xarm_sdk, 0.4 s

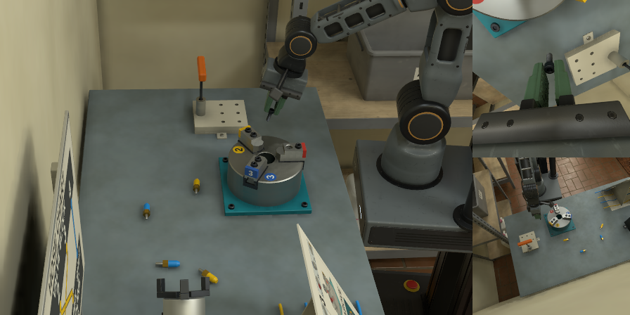R 398 -15 130, 25 -1 -97, 97 -6 25, 12. Base. Camera 469 1470 1162, 0 -78 -63, -100 -4 5
arm.set_servo_cartesian([398.4, -15.1, 129.5, 165.6, -0.1, 86.4])
arm.set_gripper_position(111)
base.move(0.0, 0.0, 0.0)

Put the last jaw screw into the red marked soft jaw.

arm.set_servo_cartesian([378.9, 27.1, 145.2, 169.1, 4.8, 116.2])
arm.set_gripper_position(2)
base.move(0.1, 0.0, 0.0)
